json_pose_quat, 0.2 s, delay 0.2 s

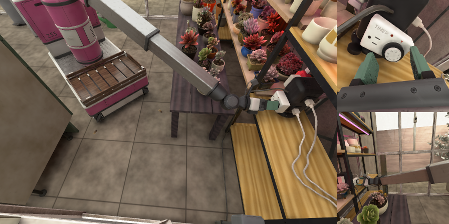R 1233 415 61, 70 71 0, 50 -49 71, 60. Camera 1264 -219 623, -44 36 -82, 64 77 -1
{"arm": {"position": [1.233, 0.415, 0.061], "rotation": [0.001, 0.497, 0.503, 0.707], "gripper": 0.060}}

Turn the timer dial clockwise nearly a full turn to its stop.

{"arm": {"position": [1.244, 0.426, 0.061]}}
